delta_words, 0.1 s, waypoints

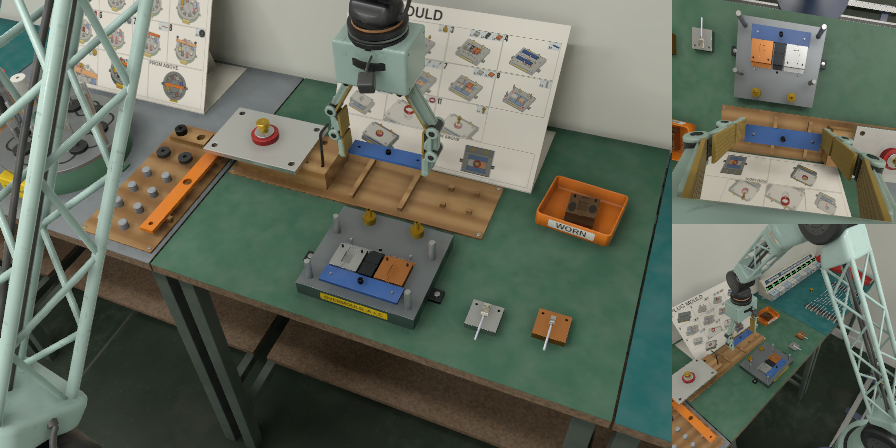R 16 755 891, 1 100 2, -90 0 43, 139. Base. Camera 1672, -7 72 70, 100 9 0

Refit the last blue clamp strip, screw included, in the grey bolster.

R left 20 near 100 tipnear 1 tipleft 1 close 9 B500500500
